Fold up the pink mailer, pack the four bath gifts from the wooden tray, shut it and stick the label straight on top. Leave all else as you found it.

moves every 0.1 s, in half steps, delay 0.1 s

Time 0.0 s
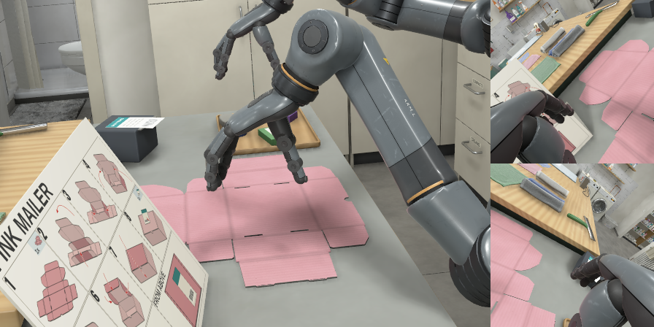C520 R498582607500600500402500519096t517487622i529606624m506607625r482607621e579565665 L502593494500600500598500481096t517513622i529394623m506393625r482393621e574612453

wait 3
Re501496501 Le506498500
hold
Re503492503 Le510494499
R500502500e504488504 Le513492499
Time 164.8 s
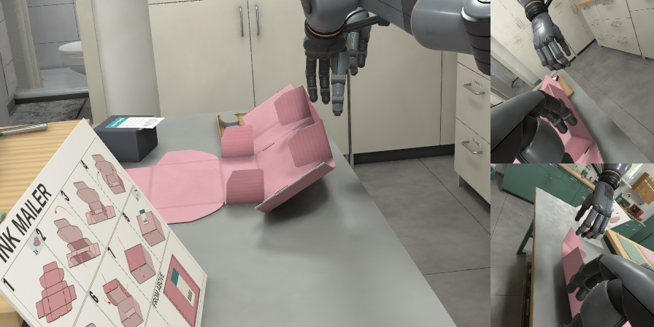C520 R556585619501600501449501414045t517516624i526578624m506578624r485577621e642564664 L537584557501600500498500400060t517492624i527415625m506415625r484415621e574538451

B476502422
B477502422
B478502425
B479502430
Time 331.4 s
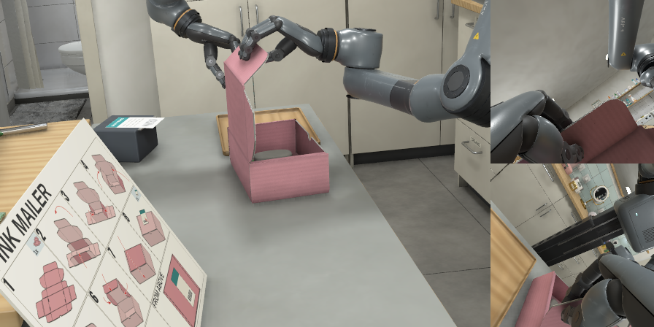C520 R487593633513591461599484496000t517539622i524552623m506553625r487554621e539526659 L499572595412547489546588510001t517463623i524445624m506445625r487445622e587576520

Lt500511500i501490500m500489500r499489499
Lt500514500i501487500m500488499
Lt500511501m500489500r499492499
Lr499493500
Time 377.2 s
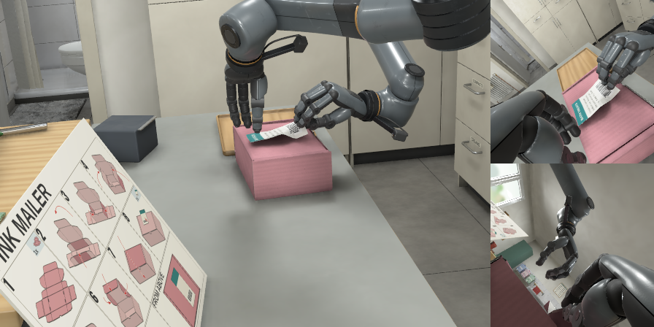C520 R525609600411541479467412465000t517542622i524551624m506550624r488544619e571556692 L501597574502600501518500402020t517472623i525435625m506435625r486435621e568539492

L518518578504500499500
L517520577503502497500
L515524563
L511530544501500499500
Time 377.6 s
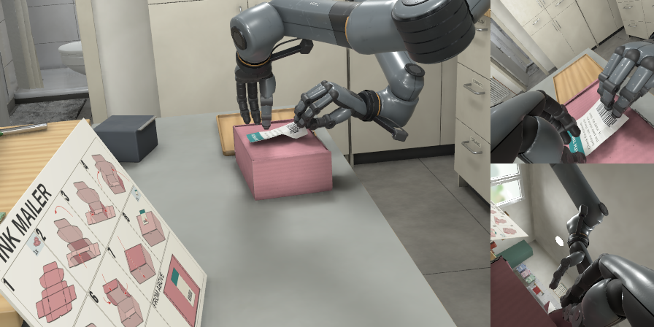C520 R525609600411541479467412465000t517542622i524551624m506550624r488544619e571556692 L505601592504600503517502402020t517472623i525435625m506435625r486435621e564545500

L506534521
L503536506
L501526501
L501518499
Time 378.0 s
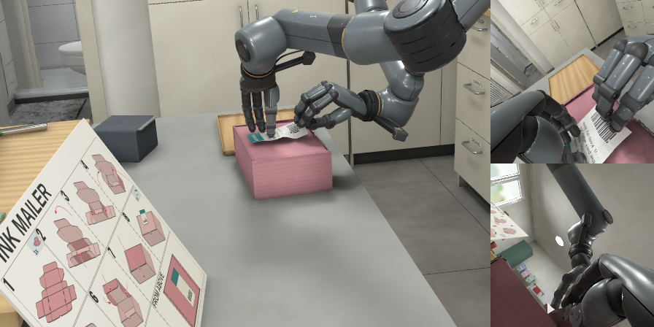C520 R525609600411541479467412465000t517542622i524551624m506550624r488544619e571556692 L507609598505600504517503402020t517472623i525435625m506435625r486435621e563549505

L503518497
L503522497
L503524497
hold
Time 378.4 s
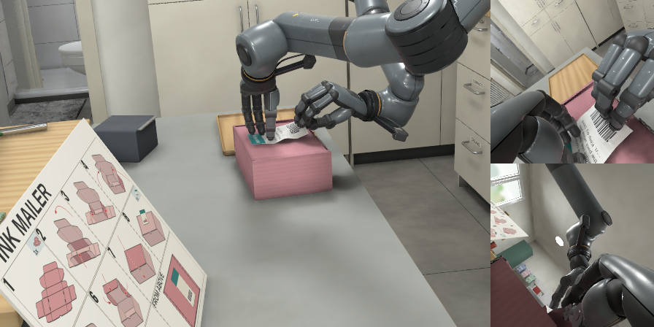C520 R525609600411541479467412465000t517542622i524551624m506550623r488544619e570556692 L507609598504600504518504402021t516472623i525436624m506435625r486435621e563549506

Li500499501
Lt501499501
Lt501498501i500498501
hold
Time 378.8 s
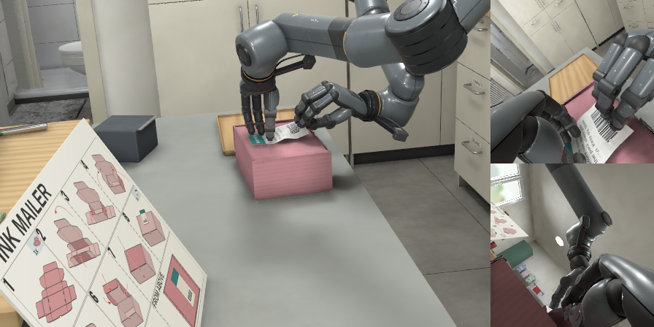C520 R525609600411541479467412465000t517542622i524551624m506550623r488544619e571556692 L506609598504600504518504402021t516472623i525436624m506435625r486435621e563549506

Rt504518492i499485492m500495497 Lt502498500
R497498497t501506498i500495498m500498499 L503522494i500497501
R497496497t500499500i500501500m500501500r500501500 L504520496
R496494496t500499500i500501500r500502500 L504518496
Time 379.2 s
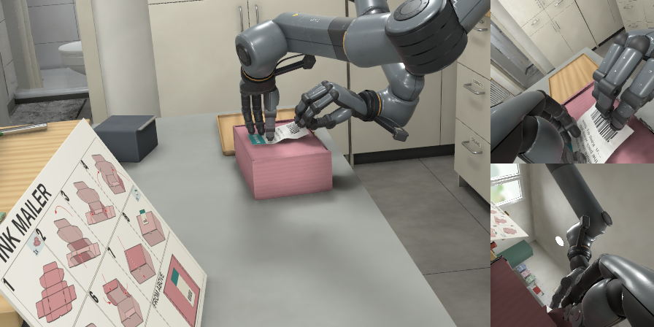C520 R525609600411542479467412465000t517542622i524552624m506550623r488544619e570556692 L506609598504600504518503402020t516472624i525436624m506435625r486435621e563549506

R496492496t501500499i500502500m500503500r500502500 L503510497e500496497
R497492497t501500499i500502500m500503500r500503500 L503508497
R499494499t501496499i501507500m500508500r499508501
R499496499t501491500i501510500m500510501r499516502 L501506499t500501500
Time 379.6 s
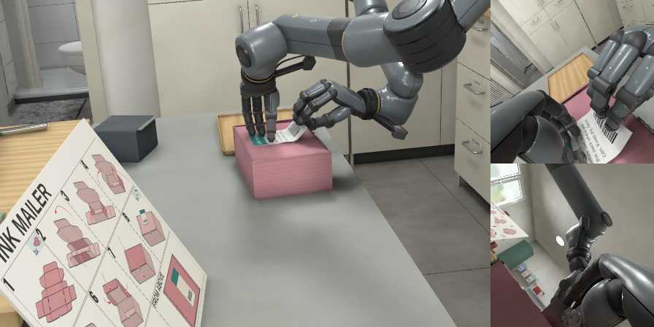C520 R524607599412542479467412465000t516537623i524554624m506553623r487546619e570555692 L507610598505600504518503402019t517470624i525434625m506435625r486435621e563549505

Rt501490500m500509501
Rt500491501r499510501 Li500501500
Rt500494501r500505500
Rt499496501 Lt500501500
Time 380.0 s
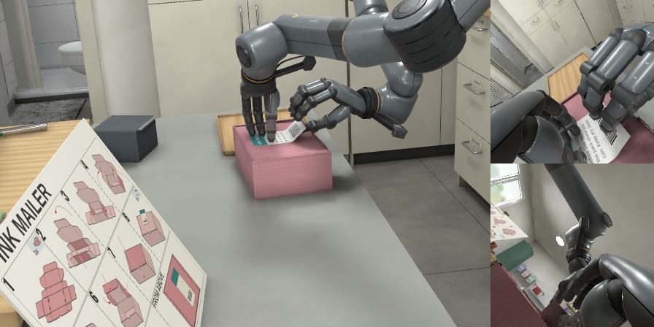C520 R524607599412542479467412465019t518528623i525563624m506563624r486562621e570555692 L507610598505600504518503402020t517470624i525433625m506435625r486435621e563549505

Lt500502500
Li500501499
hold
R501500501t498500500 Lt499502500
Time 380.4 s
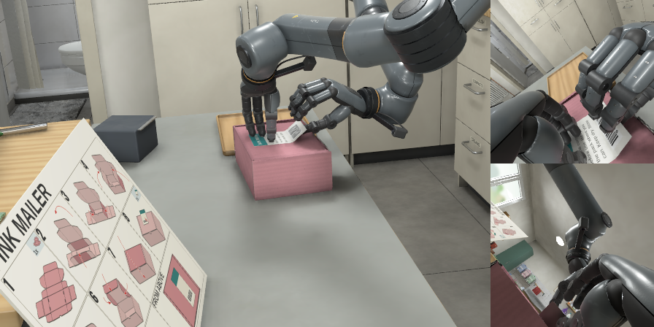C520 R524607599412542479467412465022t518525623i525564624m506564624r486564620e570555692 L507610598504600504518503402019t517471623i525435625m506435624r486435621e563549505

R507500502
R511500503t498501500
R515498505t498502500
R520496504t498504500 Li500499500
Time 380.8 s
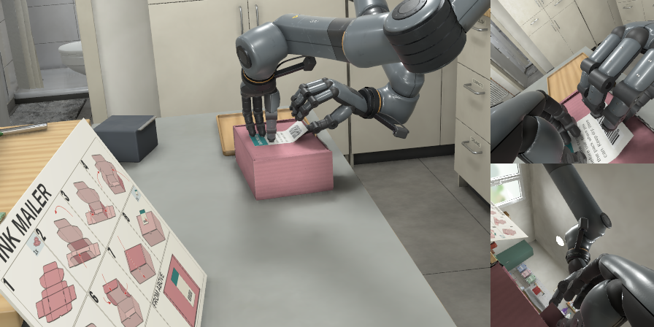C520 R525607599412542479467412465023t517524624i525564624m506564624r486564620e571555692 L507610598505600504518503402020t517472623i525435624m506435624r486435621e563549505

R524496505 Lt500496499i500501500m500501500
R527494511t500505499 Lt500492498i500504499
R531488518497500497500t500506499 Lt500491498m500502500
R522482532490500495500t501506499e508480526
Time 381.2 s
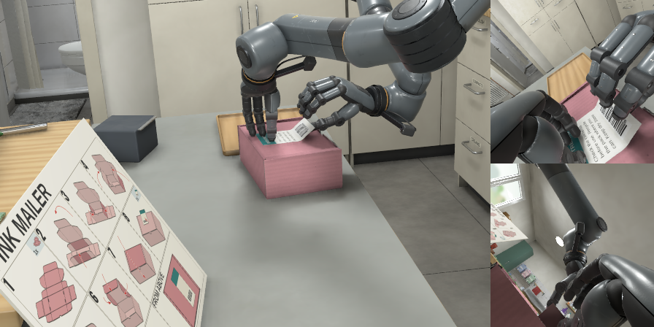C520 R529606600412542479467412465022t515525624i525564624m506564624r486564620e572555694 L507610598505600504517503402015t517469622i525436624m506437624r486435621e563549505

R507476551485502492500e507466537 Lt500498500
R496474566483504491500e514456547 Lt499508502i500496501m500496501
R492472570481504491500e518450549 Lm500495502
R488470572482504489500e520442547 Lm500494502
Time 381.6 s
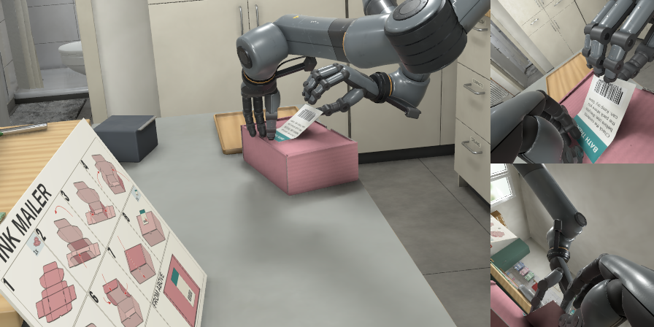C520 R532601611414544476462411474017t517530623i525564624m506564624r486564620e575548702 L507610598505600504517503402009t517464622i525439623m506439623r486435621e563549505

R482470577485504490500e521434546 Lt500506502i500498501
R472470578490500493500t500499500e524424546 Lm500495502
R463472581497498494500e525418542 Lt500506501
R460474578500498494500t500498500e524418535
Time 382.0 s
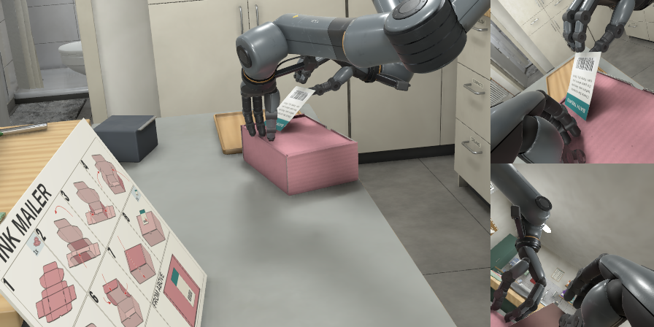C520 R528595627417548472454412485017t516530623i525564624m506564624r486564620e580533713 L507610598504600504518503402017t517469623i525435625m506435624r486435621e563549505

R462474574502498496500 Lt499507501
R467478564502498496500
R474482551502498496500t501499500
R482488533
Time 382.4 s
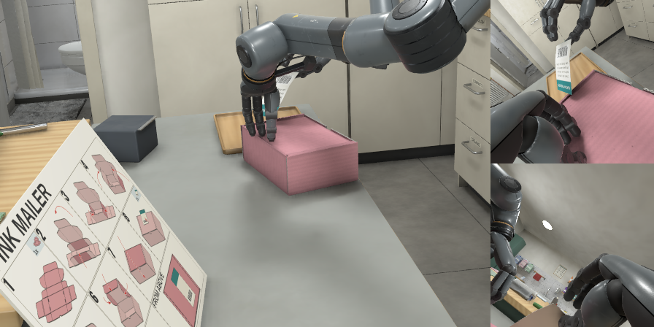C520 R520589644420552471451414483018t516529623i525564624m506564624r486564620e586517719 L507610598504600504518503402020t517471623i525435625m506435624r486435621e563549505

R491496514
hold
hold
hold
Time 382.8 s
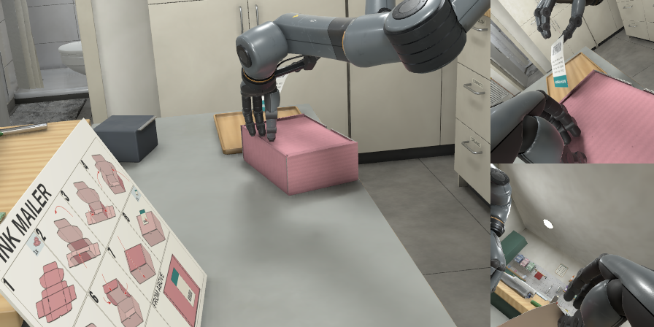C520 R518588648420553471450415483019t517528623i525564624m506564624r486564620e588514720 L507610598504600504518503402021t517472623i525435625m506434625r486435621e563549505

hold
hold
R497502500
Lm500498502
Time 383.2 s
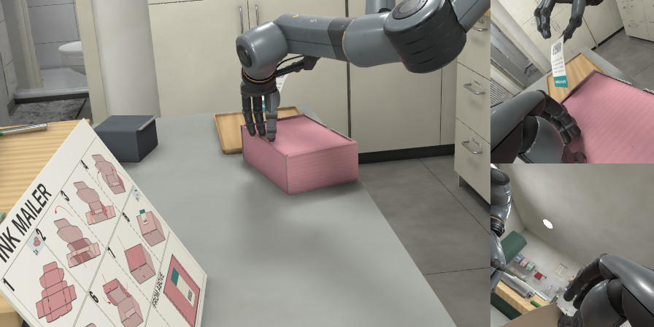C520 R518588648420553471450415483019t517528623i525564624m506564624r486564620e588514720 L507610598504600504518503402021t517472624i525435625m506434625r486435621e563549505

hold
R499500499t499500500 Lm500498501
Lt499503501m500498501
Lt499502501
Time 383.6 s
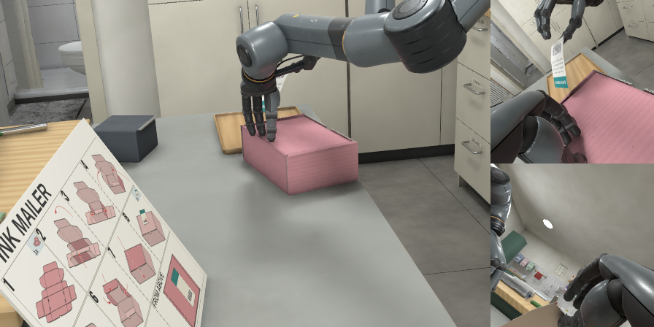C520 R518588648420553471450415483019t517528623i525564624m506564624r486564620e588514720 L507610598504600504518503402022t517473624i525435625m506435625r486435621e563549505

hold
Lt499502501
L502494496t499502500
R499500499 L500476494t499501500
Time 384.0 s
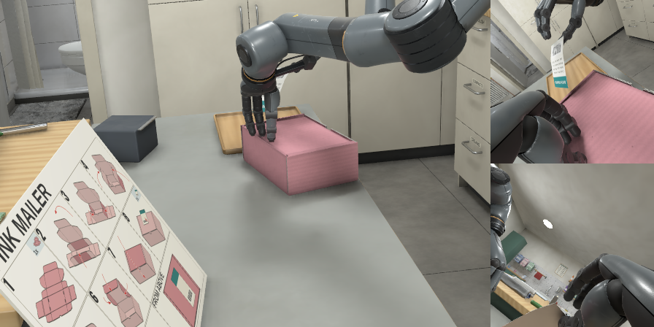C520 R518588648420553471450415483019t516528623i525564624m506564624r486564620e587514720 L507610598504600504518503402022t517473624i525435625m506434625r486435621e563549505

R503494486503504500500 L504458477500496500500t500499499m500500499
R508484471506508503500 L513454455499490501500t501498499m500502499
R513478452507510504500t501500500 L521458431498486504500t501498499
R515476440508512506500 L524466415497484503500
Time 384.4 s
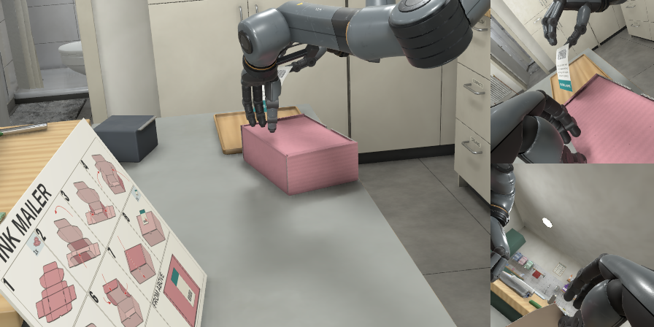C520 R518587645419552474451415482019t516528623i525564624m506564624r486564620e587515719 L508602593504600503521502402022t516473624i525435625m506434625r486435621e565546499

R514482433508514506500t501500500 L523470410497482503500
R515494428508514506500t500500501e450560467 L523472416496484501500
R515500426508512506500 L519478430496486501500
R517504424507510504500 L513482444497490500500
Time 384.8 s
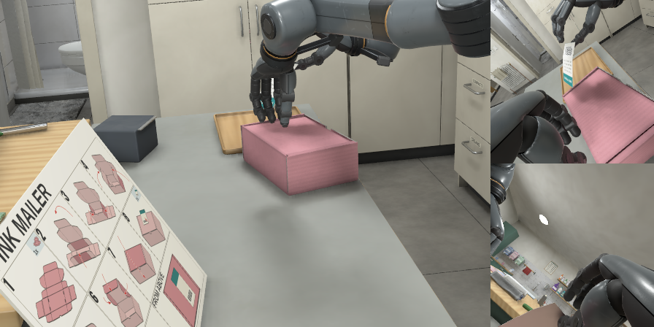C520 R521583631414550486453414482019t517528624i525564624m506564624r486564620e579525714 L513595574501600501533501406020t517472623i525435625m506435625r486435621e577539484

R517504424507512504500t500501500 L510488466499494501500
R515504426507512504500 L505496487
R515506428507510504500e470568435
R512508434507508504500e475560435
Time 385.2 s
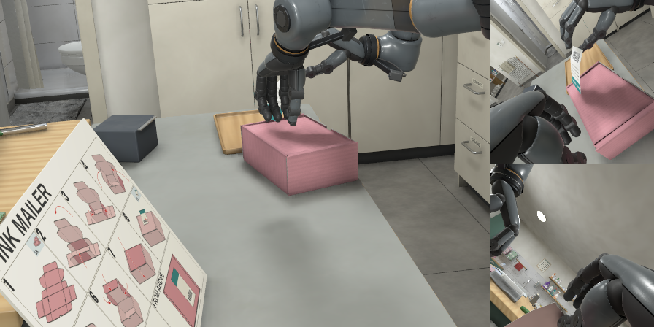C520 R525583614412547496455413482019t517528624i525564624m506564624r486564620e570542703 L516593566499600500538500408020t517472623i525435625m506435625r486435621e583535479

R507514455504506502500t500500499
R505522479501504501500e506532478
R504516493e513520493
R501506499
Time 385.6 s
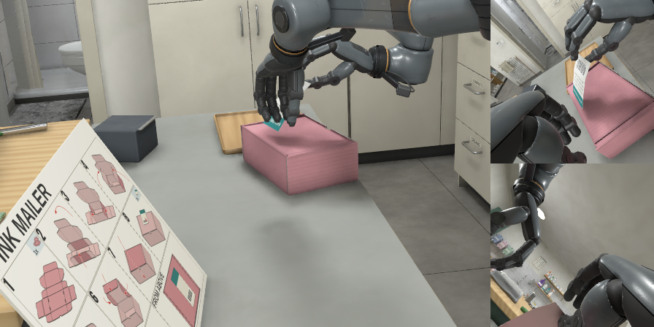C520 R526587604411545503456412481018t517528624i525564624m506564624r486564620e568553692 L515593566500600500538500408020t517472623i525435625m506435625r486435621e583535479

hold
hold
hold
hold
